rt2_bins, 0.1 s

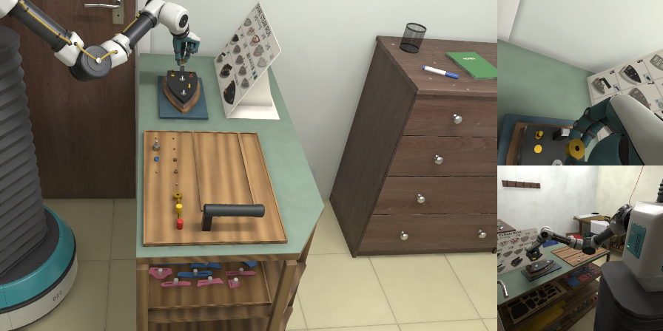R 541 -443 127, 0 0 -100, 99 11 0, 17, tips 15 29 124, 24 61 125, 6 61 125, -10 43 56, -22 42 51. Base. Camera -884 -1298 979, 74 28 -61, 45 -89 13

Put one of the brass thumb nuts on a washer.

0 128 127 128 128 128 128 249 128 128 128 128 128 128 128 128 128 128 128 128 128 128 128 128 128 128
